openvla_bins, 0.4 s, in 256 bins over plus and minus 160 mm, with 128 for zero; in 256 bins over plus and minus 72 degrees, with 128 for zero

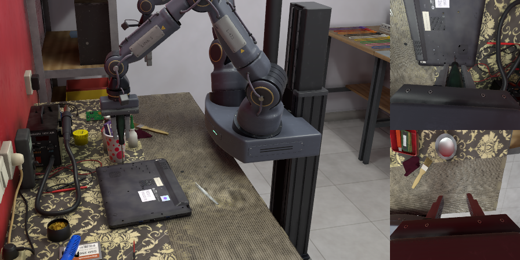R -190 -281 1888, -1 91 40, -24 -39 89, 50. L -228 13 1433, -1 91 41, -97 9 -22, 26. Base. Camera 747, 1 -91 -41

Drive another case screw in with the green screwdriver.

128 128 128 128 128 128 117 129 128 126 128 128 128 0 128 128 128
